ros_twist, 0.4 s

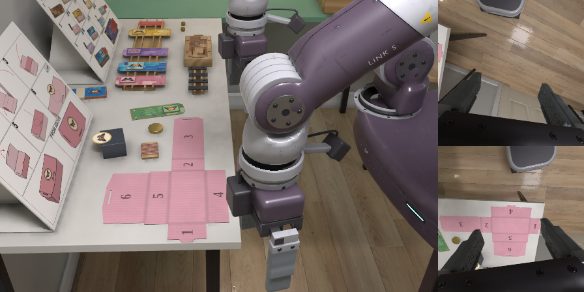R 349 -221 254, 0 0 -100, 0 100 0, 94. L 437 150 250, 0 0 -100, 0 100 0, 94. Base. Camera 603 554 726, -21 -78 -59, -97 26 1

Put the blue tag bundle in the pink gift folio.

right_twist: {linear: {x: 0.001, y: -0.001, z: -0.001}, angular: {x: 0.00, y: 0.00, z: 0.00}}
right_gripper: {position: 0.094}
left_twist: {linear: {x: 0.001, y: -0.001, z: 0.000}, angular: {x: 0.00, y: 0.00, z: 0.00}}
left_gripper: {position: 0.094}
cmd_vel: {linear: {x: -0.037, y: -0.204}, angular: {z: 0.504}}
